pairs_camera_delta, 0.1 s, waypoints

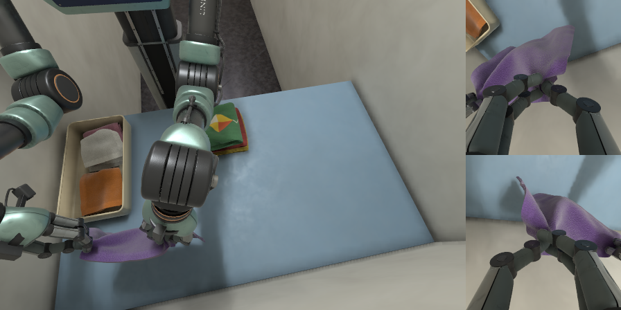R -299 175 429, 35 52 78, 84 -53 -2, 0, tips 0 0 143, 12 0 143, -12 8 147. L -131 160 436, -29 58 76, 90 44 1, 0, tips 0 6 145, 12 -9 146, -12 -7 148. Base. Camera 760, 0 -40 -92

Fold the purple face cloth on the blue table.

R: position x=+0 y=+0 z=+0 grip=+1 thumb thumb_x=+0 thumb_y=+23 thumb_z=-17 index index_x=+0 index_y=-13 index_z=-8 middle middle_x=+0 middle_y=-25 middle_z=-13 | L: position x=+0 y=+0 z=+0 rotation rx=+0.4 ry=-0.1 rz=-0.6 thumb thumb_x=+0 thumb_y=-29 thumb_z=-19 index index_x=+0 index_y=+21 index_z=-11 middle middle_x=+0 middle_y=+26 middle_z=-15 | base forward=+0 left=+0 turn_left=+0.0
